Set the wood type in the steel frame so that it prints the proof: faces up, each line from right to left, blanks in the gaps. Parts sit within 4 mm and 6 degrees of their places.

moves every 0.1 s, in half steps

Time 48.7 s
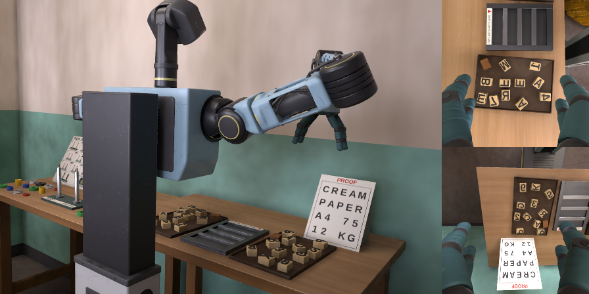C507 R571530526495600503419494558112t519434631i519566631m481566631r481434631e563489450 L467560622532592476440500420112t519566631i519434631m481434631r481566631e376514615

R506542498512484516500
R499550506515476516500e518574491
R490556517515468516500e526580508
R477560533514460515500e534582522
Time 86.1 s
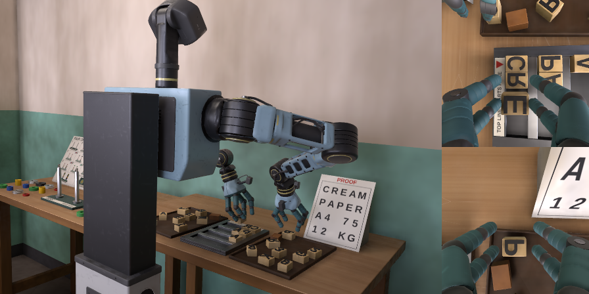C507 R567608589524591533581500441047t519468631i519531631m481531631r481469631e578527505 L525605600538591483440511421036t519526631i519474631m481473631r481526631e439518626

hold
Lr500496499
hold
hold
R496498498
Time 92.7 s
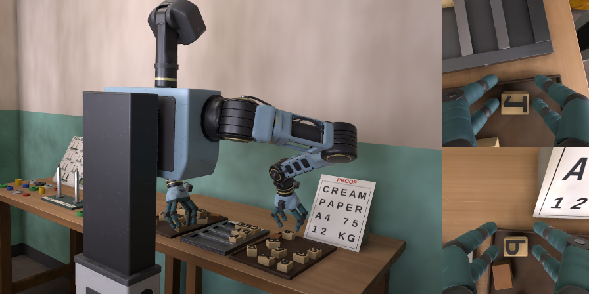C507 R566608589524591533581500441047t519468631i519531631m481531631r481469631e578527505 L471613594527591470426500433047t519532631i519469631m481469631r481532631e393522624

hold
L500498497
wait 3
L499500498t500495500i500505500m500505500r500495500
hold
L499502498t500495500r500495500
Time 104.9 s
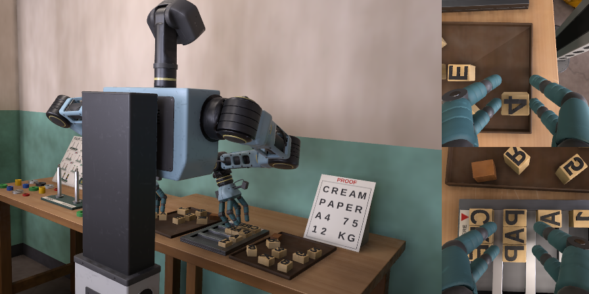C507 R520607585533592478441502419047t519468631i519531631m481531631r481469631e550539541 L443605604532591474437500423036t519526631i519474631m481473631r481527631e362517600

R573490450500506500500 L562484498498442501500r500497499
R576492448 L589490498498416501500
R571494448498504501500 L604490499498398501500m500503500
R570496450497504500500 L609492495497388500500
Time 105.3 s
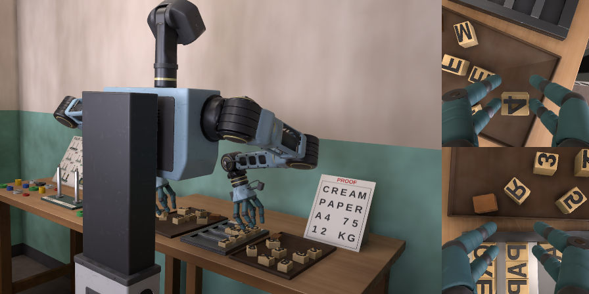C507 R533606576532592477439502421047t519468631i519531631m481531631r481469631e562537531 L456603605538592489477498403036t519526631i519474631m481473631r481526631e368518607

R570498450497506500500 L610492492498384497500
R573498447 L608494486498380494500
R576500445497506500500 L608494481498374494500r500497500
R579500442 L605496470500370493500m500504499
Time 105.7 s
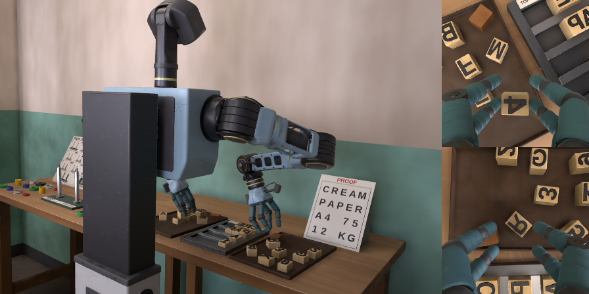C507 R546606567532592475437501423047t519468631i519531631m481531631r481468631e570534520 L475603604536592516549496413036t519526631i519474631m481473632r481527631e389525622

R581500441500506500500 L599496462500368493500
R581500441500506500500 L588498451501366494500e698592496
R579502442499506498500 L580500440501366494500e694580468
R578504444497506500500 L574502429502368496500r500496499e694546451
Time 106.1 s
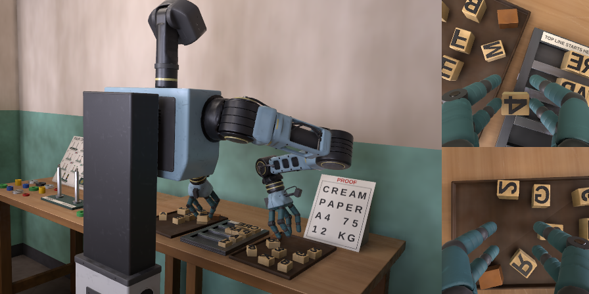C507 R561606557530592474434501425047t519468631i519531631m481531631r481468631e577531506 L491603598515591538597493477036t519526631i519474631m481474631r481527631e424541624

R578504444 L569504422502370496500e684510441
R576506445499504498500 L563506417502372496500e669482435
R573508447499504498500 L557508416502376496500m500504499r500496499e645468430
R560508457499504498500 L544506429502398496500e610464439
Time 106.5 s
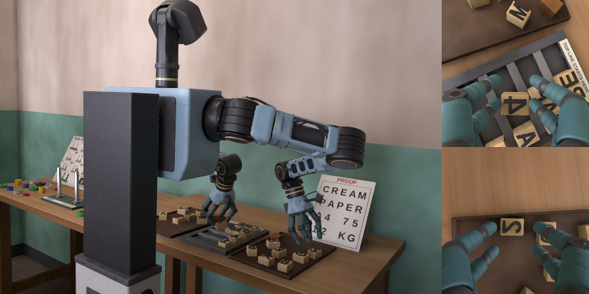C507 R575607547530591472432500427047t519468631i519531631m481531631r481468631e579529494 L503605584484591539584491554036t519526631i519474631m481474631r481527631e455541612

R541506469500504500500 L533506447502426496500e573466454
R520504483 L515504471500458497500e538480474
R505500494 Lr500495499
hold
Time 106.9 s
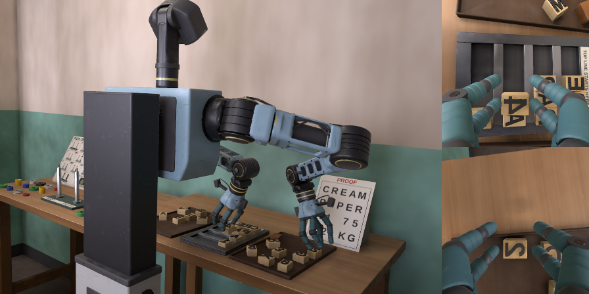C507 R581609543529592472431500428047t519468631i519531631m481531631r481468631e580528490 L507605576473591533561490579036t519526631i519474631m481474631r481527631e465536606

hold
hold
L499498498500500500500
hold
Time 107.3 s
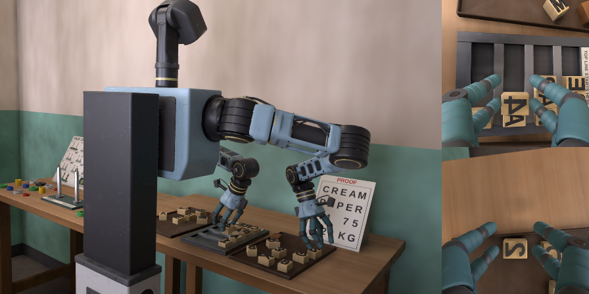C507 R581609543529591472431500428047t519468631i519531631m481531631r481468631e580528490 L507605576473591532561490579036t519526631i519474631m481474631r481527631e465536606

R496498501 Lm500504498
hold
hold
R496498501
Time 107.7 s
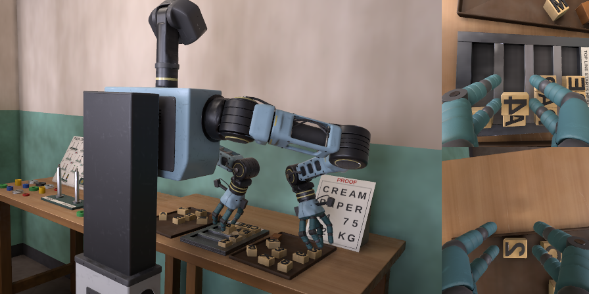C507 R581609543529591472431500428047t519468631i519531631m481531631r481468631e580528490 L507605576473591532561490579036t519526631i519474631m481474630r481527631e465536606

Lr500494499
R497498500 Lm500505500
hold
R497502500 L496500501
R497508500 L495502504500504497500
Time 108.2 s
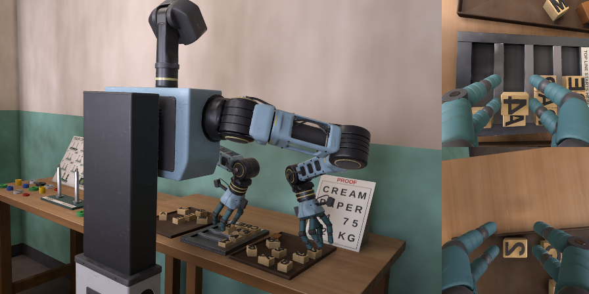C507 R581609543529591472431500428047t519468631i519531631m481531631r481468631e580528490 L507605576473591532561490579036t519526631i519474631m481473631r481526631e465536606

R497516502 L494510505
R497518502499502498500 L495520504
R497518502 L497526500
R497514500 L499526498m500506499
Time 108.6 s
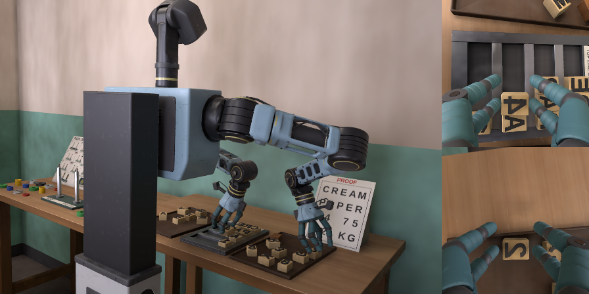C507 R581612544529591471430500429047t519468631i519531631m481531631r481468631e579529492 L507608577475591533562489578036t519526631i519474631m481473631r481526631e464537606

R499510498 L499520496
L496512495498500501500
L496506495497500502500
L498504497495500504500
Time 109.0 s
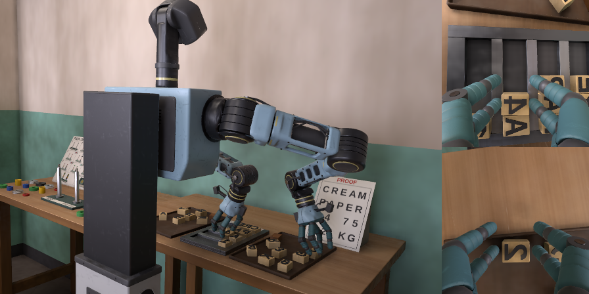C507 R581613543529591471430500429047t519468631i519531631m481531631r481468631e579530492 L507611577474591532562490578036t519526631i519474631m481474631r481527631e465539605

L499506498492500503500
L503506500489502506500r500494498
L503506500490502507500r500493498
L500504500494500505500
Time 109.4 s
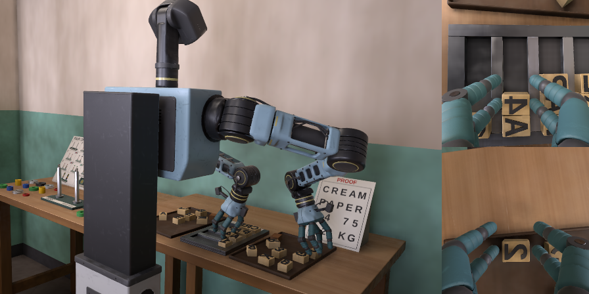C507 R581613543529591471430500429047t519468631i519531631m481531631r481468631e579530492 L508613577471592528562497578036t519526631i519474631m481475631r481527631e465540604

hold
L497500500
Lr500492498
Lm500504499
R497500500t500505500i500495500m500495500r500505500 Lt500506500i500494500m500497500r500498499
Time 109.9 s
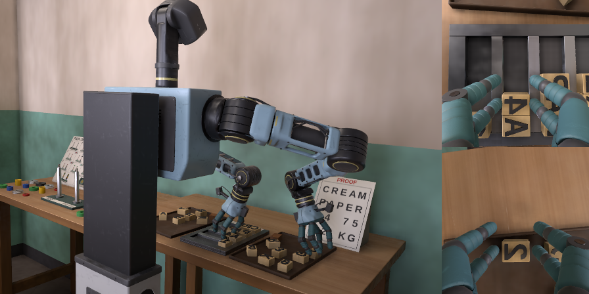C507 R581613543529591471430500429047t519468631i519531631m481531631r481469631e579530492 L508613577470592526562498578036t519526631i519474631m481475631r481527631e465540604

Lm500496500r500499499
Rt500505500r500505500 L498498497t500505500i500495500m500496500r500500499
Rt500507498i500490498m500490498r500511497 Lm500496500r500500499
Rt500515495i500478493m500478493r500523492 L496496498m500496500r500501500
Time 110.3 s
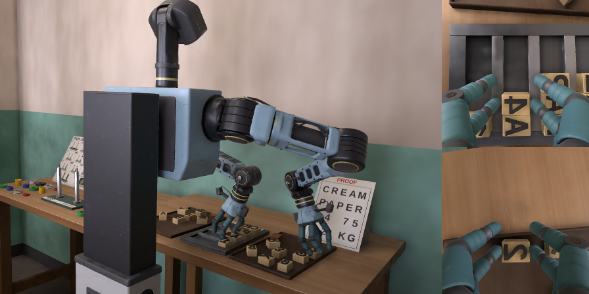C507 R581614543529591471430500429032t519476630i519524630m481527631r481474631e579530492 L508613576470592526562498578046t519532631i519469631m481471631r481528630e465540604

R497494500t500499500i500500501m500499500r500501500 L496492498r500501500
R497486500t500496502i500505502 L497484500r500502500
R497472500t500492503i500511503r500499501 L497472500
R497462500t500497501 L492468506500506500500r500502501
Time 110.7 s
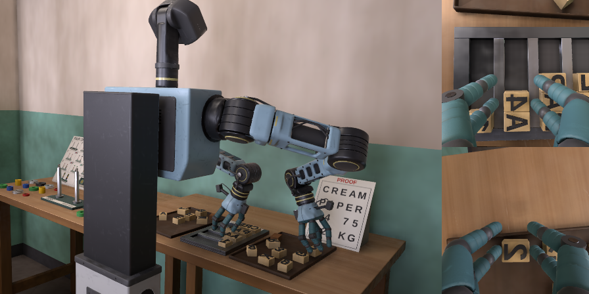C507 R581611543529591471430500429033t519475631i519524631m481527631r481473631e579529491 L508609576470592526562498578047t519532631i519469631m481469631r481530630e465539605

R497454500m500498500 L482476516500518500500
R491458502500490500500 L469486531500534500500
R478472507500474500500r500502500 L452490546500554500500
R457484513498448501500m500498500r500502499 L441490558501568502500
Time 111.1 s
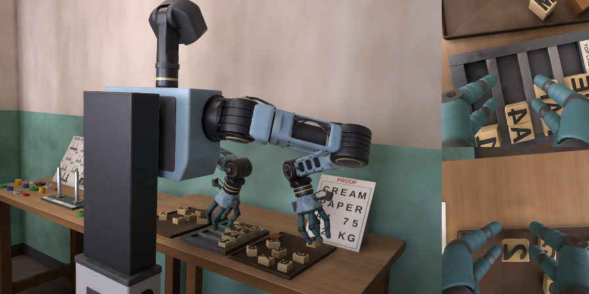C507 R579604544532591475437500422035t519474631i519526631m481527631r481473632e580527489 L502607582478592533579498561047t519532631i519469631m481468631r481531631e460535611

R433488521496418501500r500503499 L434490565501574502500
R415488527496396501500 L434492565501576502500
R406490531496386501500m500497500e501496514 L434494565501576502500
R401494532496384501500e502492519 L434496562501576502500
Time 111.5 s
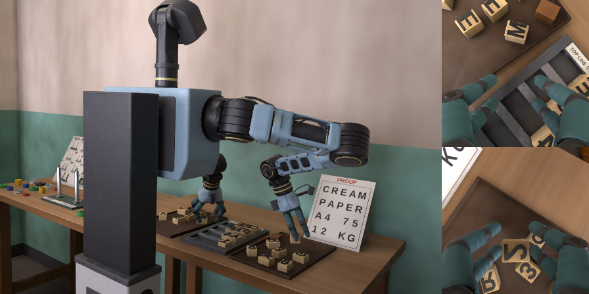C507 R564603550541591496496498400035t519474631i519526631m481527631r481473631e580526491 L491605595495591540599498517047t519532631i519469631m481468631r481531631e447527622

R399496532496382501500e500494523 L436498561501576502500
R397498530497382500500e499496521 L435500560501576502500
R396500529497382500500r500503500e499496521 L435500560501576502500
R395500527497382500500m500497499e498492524 L434498558501576502500e355466514
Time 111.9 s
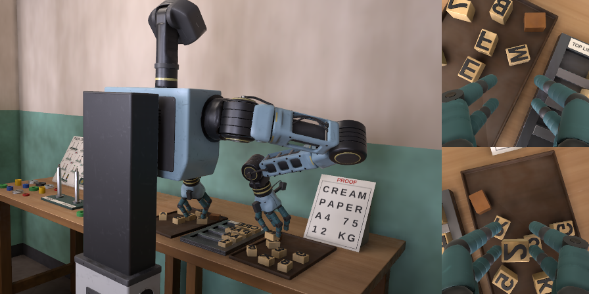C507 R546602556534591523565495424035t519474631i519526631m481527632r481473631e580525495 L480605606514591538595498469047t519532631i519469631m481468631r481531631e427517629

R392500527498382497500 L434500558501576502500e328490495
R391500525498382497500m500496499r500504499 L432500556501576502500e308506472
R390502523499382498500 L432502556501576502500e315514447
R392502519499382498500 L431504555501576502500e327514428
